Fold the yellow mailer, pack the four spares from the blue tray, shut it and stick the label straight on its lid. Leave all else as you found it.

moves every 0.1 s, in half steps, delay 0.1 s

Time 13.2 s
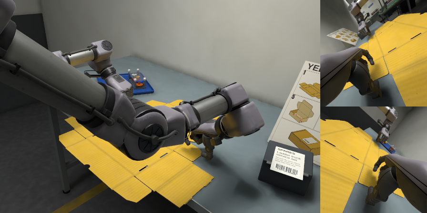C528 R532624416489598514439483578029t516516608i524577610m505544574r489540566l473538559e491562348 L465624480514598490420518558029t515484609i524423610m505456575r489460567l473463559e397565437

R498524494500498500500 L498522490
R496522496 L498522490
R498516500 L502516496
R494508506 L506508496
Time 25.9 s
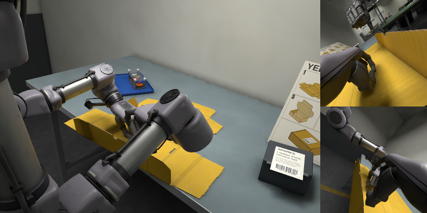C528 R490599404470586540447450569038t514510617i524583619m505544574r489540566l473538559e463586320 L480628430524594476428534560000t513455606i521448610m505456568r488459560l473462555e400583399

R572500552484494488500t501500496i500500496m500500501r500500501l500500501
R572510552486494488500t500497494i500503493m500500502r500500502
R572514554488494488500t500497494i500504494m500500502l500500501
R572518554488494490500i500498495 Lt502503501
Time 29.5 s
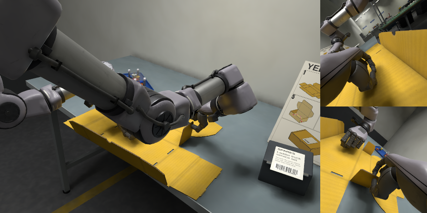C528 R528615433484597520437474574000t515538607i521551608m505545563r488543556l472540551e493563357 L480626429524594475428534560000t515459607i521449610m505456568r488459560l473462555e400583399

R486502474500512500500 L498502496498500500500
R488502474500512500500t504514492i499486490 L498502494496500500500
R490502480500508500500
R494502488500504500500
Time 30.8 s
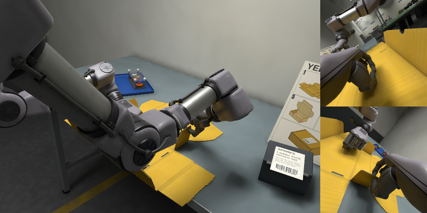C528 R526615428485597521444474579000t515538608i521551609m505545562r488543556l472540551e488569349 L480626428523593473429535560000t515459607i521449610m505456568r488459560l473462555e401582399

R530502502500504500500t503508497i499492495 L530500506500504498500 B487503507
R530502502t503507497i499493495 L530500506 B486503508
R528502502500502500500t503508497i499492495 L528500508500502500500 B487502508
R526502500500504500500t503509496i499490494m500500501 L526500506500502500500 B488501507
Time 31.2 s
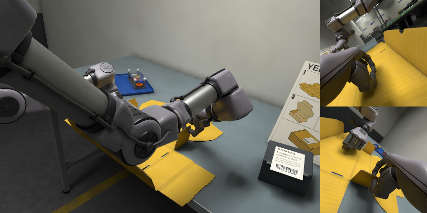C528 R525615428485597521444474578000t515538608i521551609m505545562r488543556l472540551e488565349 L480626428524593473429536560000t515459607i521450610m505456568r488459560l473462555e400579399

R522502500t504511495i499489493 L522500504500502500500 B490501505
R514502500t504513494i499488491 L514500502 B493501504
R506502500t504514493i499486490 L506500502
Rt505516491i499485488 L502500502
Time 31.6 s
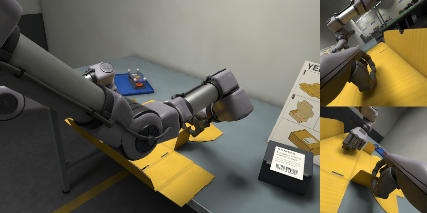C528 R525615428485597521444474579000t515538608i521551609m505545563r488543556l472540551e488563349 L479626428524593473429536560000t515459607i521450610m505456568r488459560l473462555e400577399

hold
hold
hold
R498500504 L496512502500498500500
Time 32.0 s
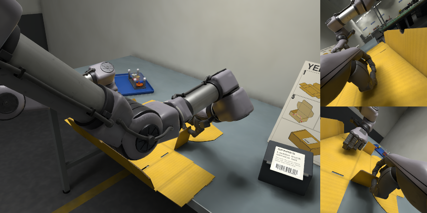C528 R525615427485597521444474579000t515538608i521551609m505545563r488543556l472540551e489563349 L480626428524593473429536560000t515459607i521450610m505456568r488459560l473462555e400577400

R498502508500498500500 L494522502500496500500
R496502508 L494526500
R496502506502498498500 L496530498i500502498
R492498500504500496500 L496532498
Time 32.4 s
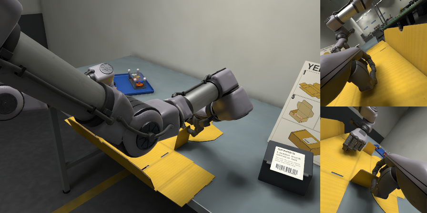C528 R525615428485597521443474578000t515538608i521551609m505545563r488543556l472540551e488562350 L479627429525594474427535559000t516457606i521448610m505456568r488459560l473462555e400577399

R486492492506504492500 Lt500502501
R480488484508506488500t504514493i499486489 Lt499503501
R476486478510508486500t504515492
R472488472512510486500t505516492i499485488 Lt498504501
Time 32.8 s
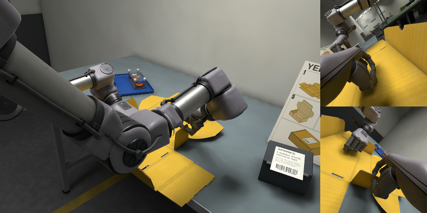C528 R522612426494596527444475579000t515538608i521551609m505545563r488543556l472540551e481571344 L479628429524594475427534559000t517456606i521447610m505456568r488459560l473462555e400577399

R466490466512512484500t505516491 Li500504499
R462496460510510488500
R460502458504508494500 Li500503499
R462510458500506500500
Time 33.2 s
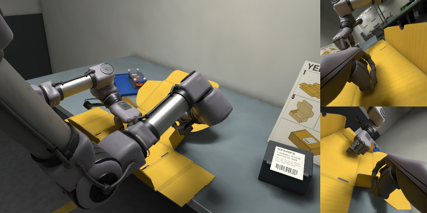C528 R517610420505594534447474581000t513539608i521551609m505545563r488543556l472540551e469579333 L479628429524594476426534559000t517456606i521447610m505456568r488459560l473462555e400577399

R460518458498506504500
R462526458496504506500 Lt498505501
R466530462496504506500
R470534466496504506500
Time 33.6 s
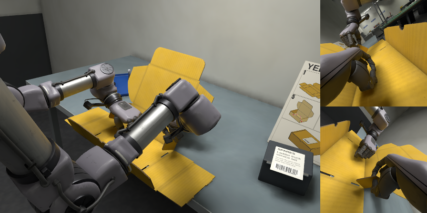C528 R510613413505594533451474583000t512539608i521551608m505545563r488543556l472540551e462583326 L479628429524594476427534559000t517456605i521447610m505456568r488459560l473462555e400577399

R474534474496504504500t509516492
R476528488
R476518504498502502500
R478512514
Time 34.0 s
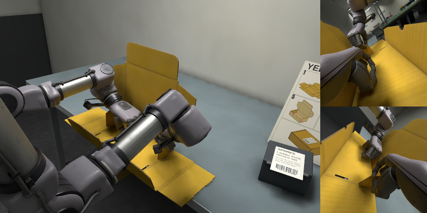C528 R505617410504595531453474584000t512539608i521551609m505545563r488543556l472540551e456584324 L479628429524594476427534559000t517456605i521447610m505456568r488459560l473462555e400577399

R478510518500502502500 Li500502499
R482508516500508502500
R484510514500512502500
R486516510500510502500
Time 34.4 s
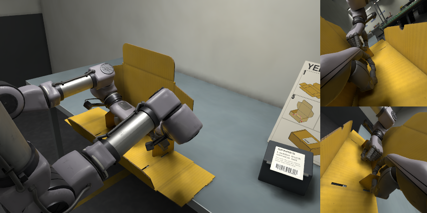C528 R502618414505595531458474587000t514538608i521551609m505545563r488543556l472540551e451584328 L480628429524594476427534559000t517457605i521446609m505456568r488459560l473462555e400577399

R488520504500506502500
R490526500
R488530498t504516492i499485490
hold
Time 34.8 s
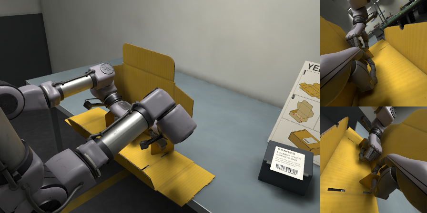C528 R502618415507595531461474588000t515537607i521551608m505546562r488543556l472540551e449584328 L480628429524594476427534559000t517457605i521446609m505456568r488459560l473462555e400577399

R490530496
Lt497505502
hold
L494526492t497506502
L496516492t497512505i501494502m500500501r500500501l500500501
L496498494t497522506i502480504m500500504r500501504l500501503
L486462496492496496500t498531506i503472504m500500506r500501505l500501505
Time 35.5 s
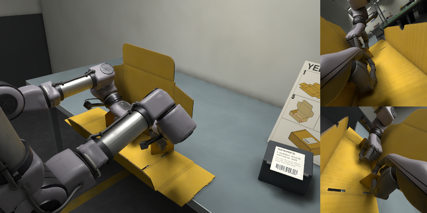C528 R502618415507595531461474588000t515537607i521551608m505546561r488543556l472540551e449584328 L480627429524594475427534559000t517459605i522444610m505456569r489459561l473462555e400578398

L468428504492490494500t499528504i502478501r500501504
L446410514490484490500t500516501
L428412522490480488500t500505500i500498499r500500501
L410426532492482486500t501500500
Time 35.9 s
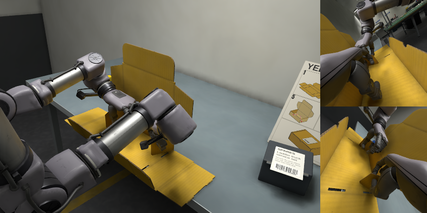C528 R502618414507595531461474588000t515537607i521551608m505546561r488543556l472540551e449584328 L473612430531591473424541550037t515489611i524418612m505456574r489460566l473463560e388582396

L398436540496484484500t500498500
L390444542496486484500i500501500
L390456530496486482500t500499500
L396482492494484478500i500501500
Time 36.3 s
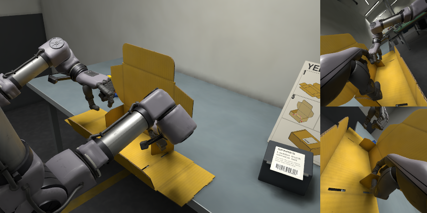C528 R502618415507595531461474588000t515537607i521551608m505546561r488543556l472540551e449584328 L453598439544586475423550540035t515488611i524419612m505456574r489460566l473463560e356583405

L402506454492482476500
L424524444492486480500t500499500i500501500
L448530456494492488500
L474520478496496494500
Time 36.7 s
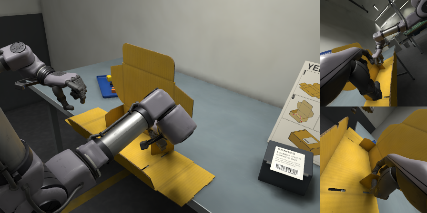C528 R502618414506595531461474588000t514537607i521551608m505546561r488543556l472540551e449584328 L436600431558578477428563529034t515487611i524420612m505456574r489460566l473463560e327576400

hold
hold
hold
hold
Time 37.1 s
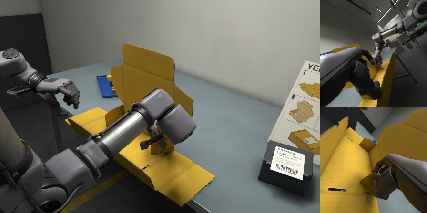C528 R502618414507595531461474588000t514537607i521551608m505546561r488543556l472540551e449584328 L434601429560577477428564527033t515486611i524420612m505456574r489460566l473463560e325576400

hold
L494502498
L492502498
hold
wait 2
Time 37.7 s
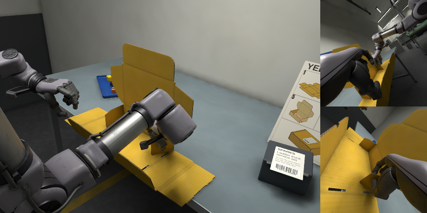C528 R502618414507595531461474588000t514537607i521551608m505546561r488543556l472540551e449584328 L434601429560577477428564527033t515486611i524420612m505456574r489460566l473463560e324575400

Lt500501501i500499502
Lt500504507i500494508m500499512r500501505l500500501
Lt500513512i501484512m500491532r500500524l501502514
Lt500521511i502479510m500462547r499474549l499490538
Lt500519505i501483504m500441537r496439549l492458547
Lm500448518r495440530l487437529
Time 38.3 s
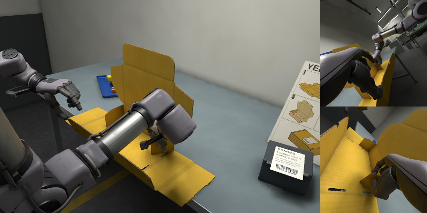C528 R502618414507595531461474588000t514537607i521551608m505546561r488543556l472540551e449584328 L434601429560577477428564527071t515504624i525399625m505436617r489451605l473461588e324575400

Lt500506499i500497499m500472502r496458506l490450507
Lm500490499r498483498l495476495
Ll498491496
Ll499495497
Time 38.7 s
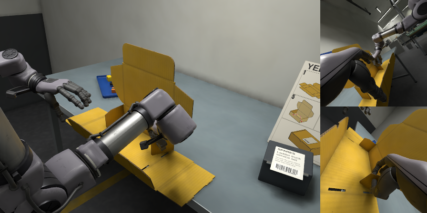C528 R502618414507595531461474588000t514537607i521551608m505546561r488543556l472540551e449584328 L434601429560577477428564527096t515512623i526394624m505395625r484395622l461403606e324575400

L498516500t500497501i500505501m500505500r500504500l500499499
L504538498t500494502i500504501m500501500
L508554496t500487503i500506502m500502500
L508560498t500499500i500501500m500502500
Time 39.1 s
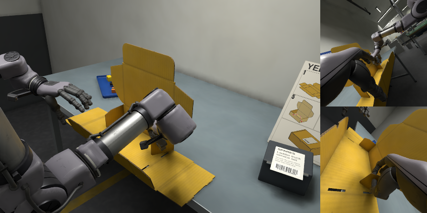C528 R502618414507595531461474588000t514537607i521551608m505546561r488543556l472540551e449584328 L435606429560577477428564527096t515509624i526398625m505396625r484398622l462404606e329578397

L512544512500502500500t500499500i500502500m500501500r500501500
L518508536500506500500t500493502i500506501m500503501
L530484550500510500500t500502500i500496499m500501500
L544476544500512502500i501493498
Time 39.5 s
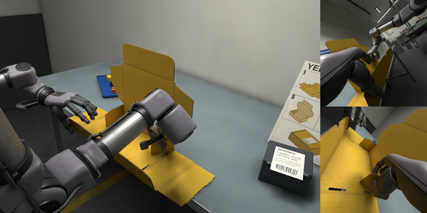C528 R502618414507595531461474588000t514537607i521551608m505546561r488543556l472540551e449584328 L439612434560576475430565529084t515502626i525407628m505399626r484399622l462405607e338581401

L560478524500514502500t500507498
L568482502502516500500t499503499i500497499
L566486484502518500500
L556492464500522500500t498499500
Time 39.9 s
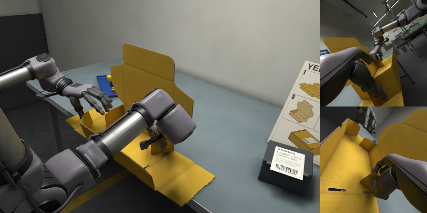C528 R502618415507595531461474588000t514537607i521551608m505546561r488543556l472540551e449584328 L452608437556576469433565537095t516510624i525401627m505399625r484399622l462405607e358584404

L544500450500524500500
L526506444500522500500t499497501
L512508446500520500500t499497501
L502510452500518502500t500496501
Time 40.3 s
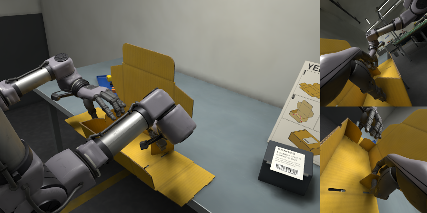C528 R502618414507595531461474588000t514537607i521551608m505546561r488543556l472540551e449584328 L461608426551576460440565548095t514510624i525401627m505399625r484399622l462405607e371585399

L496510462500512502500t500496501
L494506478t501497501
L496504498498498500500
L504504522498494498500
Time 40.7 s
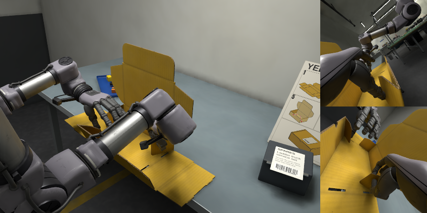C528 R502618414507595531461474588000t514537607i521551608m505546561r488543556l472540551e449584328 L461609420547577457444564552092t514507624i525401627m505399625r484399622l462405607e373585396

L502504546498490498500t501498500
L494502568498486498500t501499500
L470496564500488500500t501500500
L442486544500494504500t501502500
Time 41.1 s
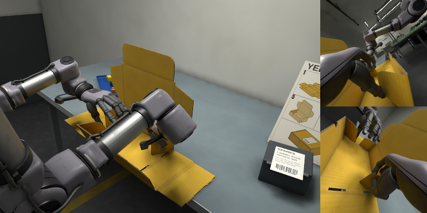C528 R502618414507595531461474588000t514537607i521551608m505546561r488543556l472540551e449584328 L462610431552575459441566546090t515505625i525401627m505399625r484399622l462405606e369584405

L436466522500502508500t500502500
L454442512498506512500
L478434506496508512500
L492442504496508510500
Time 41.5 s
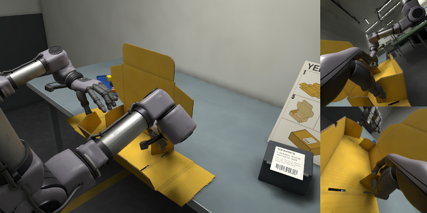C528 R502618415507595531461474588000t514537607i521551608m505546561r488543556l472540551e449584328 L451600436546578458437562547092t515507625i525401626m505399625r484399622l462404606e361582411

L498464502
L498486500498502504500
L496498498
L498500500500500500500
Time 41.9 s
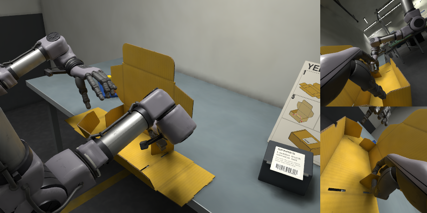C528 R502618414507595531461474588000t514537607i521551608m505546561r488543556l472540551e449584328 L451594436541580456436560548092t515507624i525401626m505399625r484399622l462404606e362581414

hold
L496502500t505497501i500500499m500499500
Lt533477500i501487495m500492499r500497499
Lt556448488i503470485m500476496r499485496l499493497
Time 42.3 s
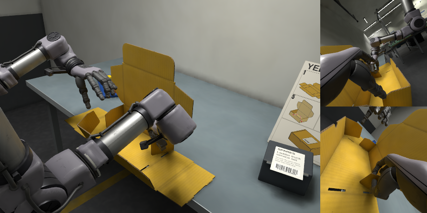C528 R502618414507595531461474588000t514537607i521551608m505546561r488543556l472540551e449584328 L451594436542579456436560548088t525502626i525401626m505397625r484398622l462404606e362581414

Lt552424468i505458474m500460486r497472489l497486491
Lt516416453i504464472m500463483r496465481l496480486
Lt488437461i502482483r497472480l495479482
Li501494493m500489491
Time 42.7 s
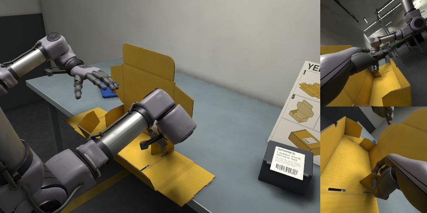C528 R502618414507595531461474588000t514537607i521551608m505546561r488543556l472540551e449584328 L451594436542579456436560548038t572410581i530360601m505354609r481361604l457385594e362581414

Lt488489494i500497496m500493493
Lt495496498
L496518498t495497499l499497496
L494550496
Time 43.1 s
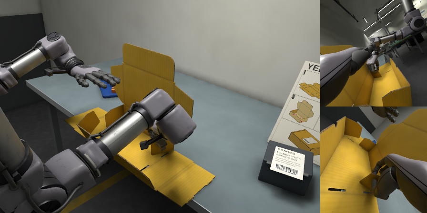C528 R502618415507595531461474588000t514537607i521551608m505546561r488543556l472540551e449584328 L451595436542579456436560548029t559398574i530360601m505347602r480356598l456380588e363581413

L492574492
L492580492
L492580494
L492580494
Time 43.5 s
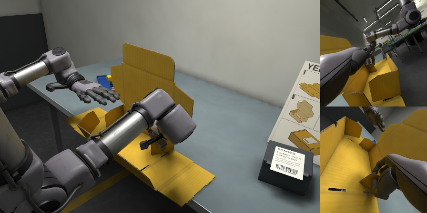C528 R502618414507595531461474588000t514537607i521551608m505546561r488543556l472540551e449584328 L450612435542579456436560548028t556396574i530360601m505347602r480356598l456379587e364583410

L492568496
L496546498
L502526502
L508518510
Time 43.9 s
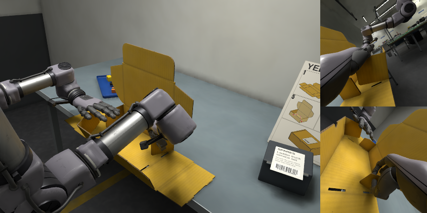C528 R502618414507595531461474588000t514537607i521551608m505546561r488543556l472540551e449584328 L451622434542579456436561548028t556396574i530360601m505347602r480356598l456379587e367583409

L510516514
L510516514
L510516512500502502500
L508518510498502502500
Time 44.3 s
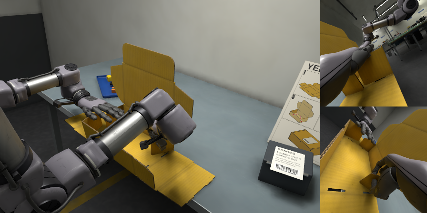C528 R501618415507595531461474588000t514537607i521551608m505546561r488543556l472540551e449584328 L454624438541580455436560548027t554396574i530360601m505347602r480356598l456379587e372581413

L504516506496502502500
Lt502501500
hold
hold
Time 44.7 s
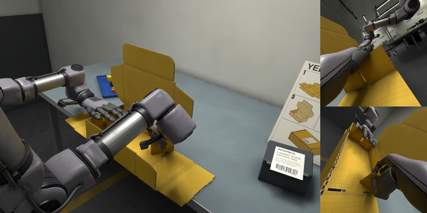C528 R501618415507595531461474588000t514537607i521551608m505546561r488543556l472540551e448584328 L455625439539579453436560548027t554396574i530360601m505347602r480356598l456379587e375580415

R492520498 L492508494498504502500t502501501
R494510498500498502500 L492510492494506504500t501500501
R498504500500500500500 L494510490494506504500t502501501
R500498500502498500500 L498510488494504504500t502501500l500499498
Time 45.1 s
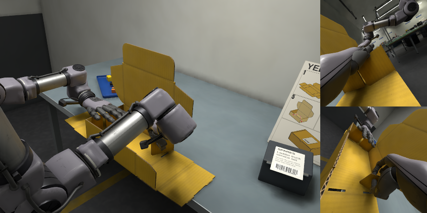C528 R502618414507595531462474589000t514537608i521550608m505545562r488543556l472540551e449584328 L455625438536579450436560548028t556396575i530360601m505347602r480356598l456379587e377579416

R502496496502486500500 L506510486496504502500t502501500
R506498490502472500500t503514493i499490493 L512510480l500499498
R508498484500462500500t501505498i500497498 L516512474t501500500
R508500482500458502500t500500499i500501500 L512512476496500502500l500498496
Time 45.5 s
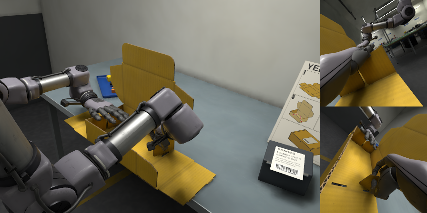C528 R503617413502595532448474581000t514536609i521550609m505545563r488543556l472540551e457584327 L458625436535578448437560549028t556396574i530360601m505347602r480356598l456380588e380579415

R510500484500460502500t500499500 L504512482496502504500l499498496
R512498486502466500500t500499499i500501499 L500512484494504504500t501501500l499498495
R508496488500480500500t500498500 L498516484490506506500t501500500
R504492492t500497500i500502499 L496518484488508510500t499500500l500499496
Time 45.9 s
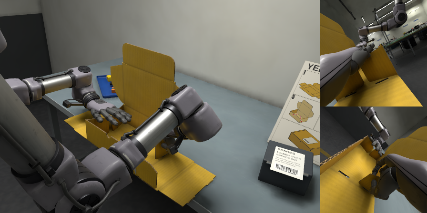C528 R504617411494595532430473566000t514535608i521554610m505545563r488543556l472540551e467582328 L459625434532577445437560549028t557397574i530360601m505347602r480356598l456378584e383579415

R500486496t501494500i501508499m500499503r500499503l500499502 L492520486486510512500
R500478494500502500500t501491500i501513499m500499507r500499505l500498505 L490524484484510512500
R502478492502514506500t501489501i502515500m500498507r500499505l501498506 L490524484
R500478484504528516500t500489501i501512500m500500506r500499506l500499505
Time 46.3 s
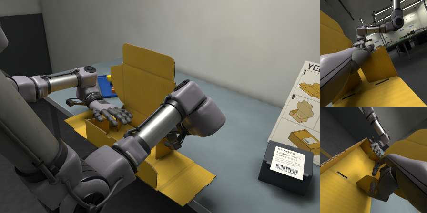C528 R505612410494594533433472569014t515526608i523566609m505543569r488542560l473538556e467582327 L459625434526577441439560551028t556397574i530360601m505347602r480356598l455376580e386577417

R494462466510536526500t500488502i501510501m500500505r500499505l500500503 Lt501500500l500502503
R488442446516534532500t500489505i501509503r500499504l500500502 Ll501502504
R470432426518518534500t500493504 Lt499499500
R454438414518502530500t500497501i500504502r500499501 Ll501502504
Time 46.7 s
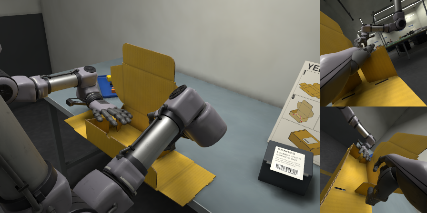C528 R502601401483588544457453577033t515513613i524578611m505543574r489541565l473538559e468584305 L458625433527577442439560552028t557397574i530359601m505347602r480356598l455376581e386577417

R438470408520498524500t500500498 Ll501502504
R430504408522502520500 Lt500501500l501503504
R436526422518508514500 Lt500501500
R456532448512508506500 Lt499500500l501503504
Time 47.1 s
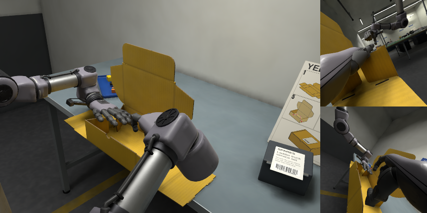C528 R488599384472578556466438570033t515513611i524579612m505543574r489540566l473538559e466577275 L459625433527577442439560551028t555396574i530359601m505347602r480356598l456378584e386577417

R478522474506504502500 L488526486l500501502
Lt499499501
Lt500500501l501502504
R498500496
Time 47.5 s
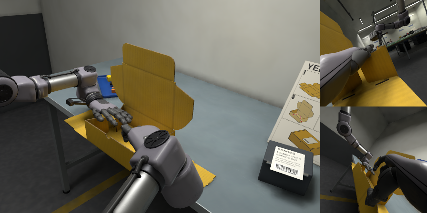C528 R486601381473576559468435569033t515513611i524579612m505543574r489540566l473538559e464576270 L458625434527577442439560552027t554396575i530359600m505347602r480356598l456377584e386577417

Lt501500500l501504505
hold
Lt502501499l501504504
Rt500500501i500501502m500500501
Rt500495507i500508509m500501514r500499506l500499502 Lt500500499l500502502
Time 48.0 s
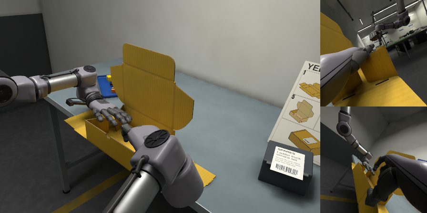C528 R486601381473576558467436569033t515513611i524579612m505543574r489540566l473538559e464576270 L458625434527577442439560552028t556396574i530359600m505347602r480356598l456380588e386577417

Rt500486512i501517513m500515536r500504530l501498518 Lt500499500l500500501
Rt500480511i502522509m500547547r499526551l498513541 Lt503501500l500499500
Rt500481505i501513504m500559536r495562547l491547546 Lt501501501
Rm500547514r495562525l488561526 Lt499500501l500501500
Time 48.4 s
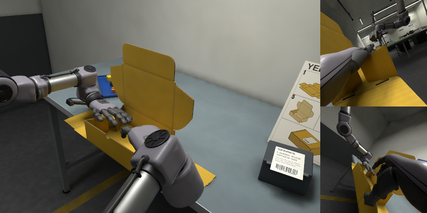C528 R486601381473576558467436569075t515496624i525601625m505571619r489551608l473541591e464576270 L458625434527577442439560552028t557397574i530359600m505347602r480356598l456378586e386577417

Rt500495499i500503499m500521501r497536505l491545505 Lt499500501
Rm500508499r499514498l495523494
Rr499506499l498510496 Lt499499500l500500499
Rl499506497 Ll500499498
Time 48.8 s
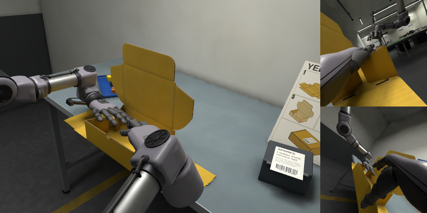C528 R486601381473576558467436569096t515488623i526603625m505605625r484603622l461597605e464576270 L458625434527577442439560552028t556397575i530359600m505347602r480356598l456380588e386577417

Rr500502500 Lt498499500l500499497
Lt500500499l500499497
Ll500499497
Rl499503498 Lt499500500l500500497
